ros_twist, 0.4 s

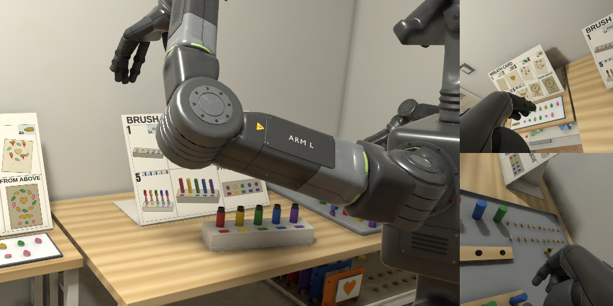R 388 -650 97, 0 0 -100, 87 49 0, 14, tips 15 26 124, 15 67 125, 6 44 74, -10 40 66, -22 39 59. L 498 280 418, 0 0 -100, -100 0 0, 96, tips 15 12 123, 21 -106 124, 4 -106 125, -13 -107 122, -28 -104 102. Base. Camera -176 999 543, 55 -80 -25, -81 -58 8

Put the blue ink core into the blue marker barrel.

right_twist: {linear: {x: 0.002, y: 0.000, z: -0.050}, angular: {x: 0.00, y: 0.00, z: -0.02}}
right_gripper: {position: 0.015}
right_thumb: {thumb_x: 0.000, thumb_y: 0.000, thumb_z: 0.000}
right_index: {index_x: 0.000, index_y: 0.000, index_z: 0.000}
right_middle: {middle_x: 0.000, middle_y: 0.000, middle_z: 0.000}
right_ring: {ring_x: 0.000, ring_y: 0.000, ring_z: 0.000}
right_little: {little_x: 0.000, little_y: 0.000, little_z: 0.000}
left_twist: {linear: {x: 0.000, y: 0.000, z: 0.000}, angular: {x: 0.00, y: 0.00, z: 0.00}}
left_gripper: {position: 0.096}
left_thumb: {thumb_x: 0.000, thumb_y: 0.000, thumb_z: 0.000}
left_index: {index_x: 0.000, index_y: 0.000, index_z: 0.000}
left_middle: {middle_x: 0.000, middle_y: 0.000, middle_z: 0.000}
left_ring: {ring_x: 0.000, ring_y: 0.000, ring_z: 0.000}
left_little: {little_x: 0.000, little_y: 0.000, little_z: 0.000}
cmd_vel: {linear: {x: 0.000, y: 0.000}, angular: {z: 0.000}}
